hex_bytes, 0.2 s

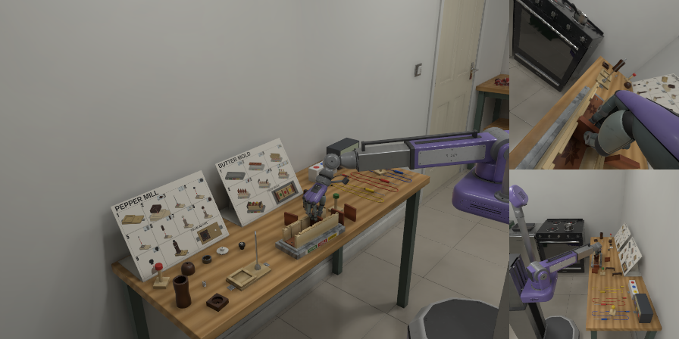R 202 909 1552, 0 100 -2, -74 -1 -67, 8, tips 15 36 123, 21 60 122, 4 59 123, -8 31 78, -18 32 71. Base. Camera 1865, -2 40 91, 100 5 0

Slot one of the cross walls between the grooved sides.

8007FF7EC800800800E558007E280A80180F803800812801800800800800800800800800800
